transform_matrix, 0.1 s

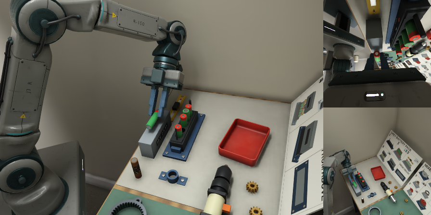R 445 46 89, -42 -58 -70, 81 -59 0, 17. Camera 385 -561 604, 10 77 -63, 97 -23 -13
matrix: 0.414 0.810 -0.416 0.445 0.568 -0.587 -0.577 0.046 -0.711 0.002 -0.703 0.089; gripper: 0.017

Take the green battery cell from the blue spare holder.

matrix: 0.414 0.810 -0.416 0.445 0.569 -0.587 -0.576 0.046 -0.711 0.002 -0.703 0.085; gripper: 0.011
